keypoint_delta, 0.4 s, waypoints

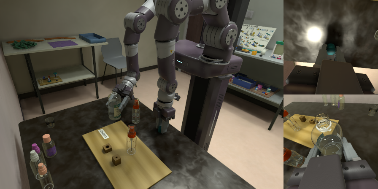R -115 472 724, -37 42 -83, -91 -1 41, 62. L 114 519 631, -1 100 -1, -54 0 84, 25. Base. Camera 537, 2 48 88, 100 -4 0

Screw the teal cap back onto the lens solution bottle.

R500500500493500504508500498 L500500499505499495496499508 B500500500
